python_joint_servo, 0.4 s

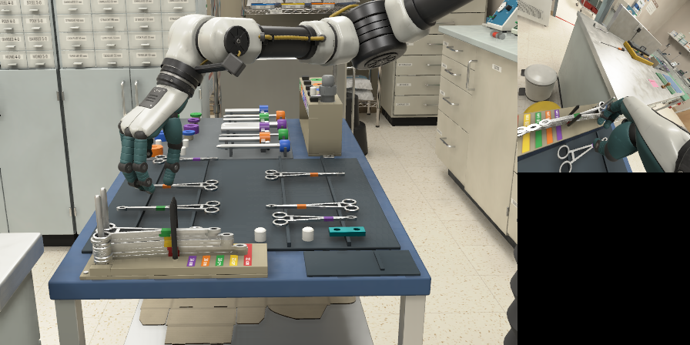R joints 6 59 90 63 -59 -5, 462 -532 116, -1 0 -100, 100 9 -1, 24, tips 15 27 125, 24 66 125, 7 67 125, -10 41 65, -21 39 59. Torso joints 425. Base. Camera 942 283 426, -61 -73 -31, -77 64 -1
arm.servo_j([0.101, 1.036, 1.578, 1.092, -1.037, -0.094])
arm.gripper.move(0.024)
arm.move_thumb(0.015, 0.027, 0.125)
arm.move_index(0.024, 0.066, 0.125)
arm.move_middle(0.007, 0.067, 0.125)
arm.move_ring(-0.010, 0.041, 0.065)
arm.move_little(-0.021, 0.039, 0.059)
torso.move(0.425)
base.move(0.000, 0.000, 0.000)

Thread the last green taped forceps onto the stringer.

arm.servo_j([-0.055, 1.016, 1.675, 0.607, -1.059, 0.727])
arm.move_middle(0.007, 0.068, 0.125)
arm.move_ring(-0.010, 0.040, 0.066)
